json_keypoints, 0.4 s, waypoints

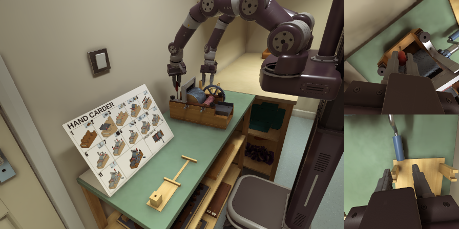R 514 -176 116, -4 26 -97, 99 10 -1, 42. L 589 74 191, 17 -18 -97, -70 -71 1, 16. Base. Camera -5 954 581, 52 -71 -48, -83 -56 -7
{"right": {"points": [519.0, -206.5, 232.0, 483.5, -179.1, 116.4, 545.3, -172.6, 115.7]}, "left": {"points": [568.3, 96.0, 306.9, 576.4, 61.0, 191.0, 601.9, 86.7, 190.7]}, "base": [0.0, 0.0, 0.000]}

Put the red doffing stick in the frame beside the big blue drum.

{"right": {"points": [519.0, -206.4, 232.0, 483.4, -179.1, 116.5, 545.3, -172.6, 115.7]}, "left": {"points": [568.5, 95.9, 296.2, 582.0, 66.6, 180.2, 596.1, 80.7, 180.0]}}
